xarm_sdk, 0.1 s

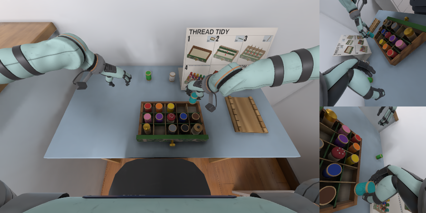R 437 -152 118, 14 -22 -97, 68 73 -7, 28, tips 12 17 104, 18 58 105, 3 58 105. L 467 168 161, 21 13 -97, -26 96 8, 44, tips 13 -11 104, 18 -67 106, 3 -68 105. Base. Head 0 52. Camera 132 0 532, 52 0 -86, 0 -100 0
right.set_servo_cartesian([436.6, -151.6, 118.3, -175.7, 14.4, 138.5])
right.set_gripper_position(299)
right.move_thumb(11.6, 16.9, 104.4)
right.move_index(17.8, 58.1, 105.4)
right.move_middle(3.1, 57.7, 105.4)
left.set_servo_cartesian([467.2, 168.2, 161.0, 175.5, 13.5, -166.2])
left.set_gripper_position(467)
left.move_thumb(12.5, -10.5, 104.5)
left.move_index(18.0, -67.2, 105.6)
left.move_middle(3.1, -67.7, 105.3)
base.move(0.0, 0.0, 0.0)
head.move(-0.1, 51.6)

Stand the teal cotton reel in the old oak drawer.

right.set_servo_cartesian([419.3, -161.6, 104.0, -175.3, 14.0, 136.6])
right.set_gripper_position(142)
right.move_thumb(11.9, 26.4, 102.6)
right.move_index(17.1, 51.9, 104.5)
right.move_middle(3.3, 54.2, 104.4)
left.set_servo_cartesian([475.0, 192.8, 169.7, 175.1, 14.1, -157.8])
left.move_thumb(12.7, -10.6, 104.5)
left.move_index(17.9, -66.6, 105.6)
left.move_middle(3.1, -67.0, 105.2)
base.move(0.2, 0.1, 0.0)
